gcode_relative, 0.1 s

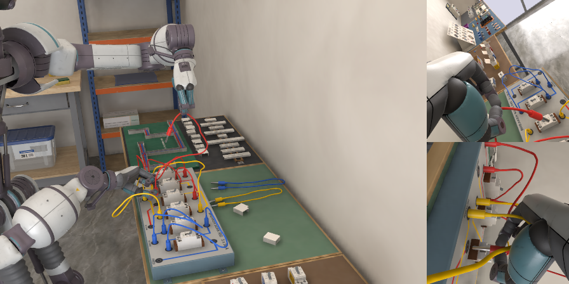R 465 122 99, 87 19 -46, -12 98 18, 0, tips 22 43 133, 28 69 135, 9 56 79. L 569 135 377, 1 -3 -100, -47 88 -3, 0, tips 24 -48 134, 28 -65 136, 9 -56 79. Base. Camera 1005 -1167 843, -24 89 -38, 97 24 -4

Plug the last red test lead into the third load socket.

T1 G91 G1 X0.0 Y0.0 Z-0.5
T2 G91 G1 X0.0 Y0.0 Z0.0 A0.0 B0.0 C0.0 S0.3
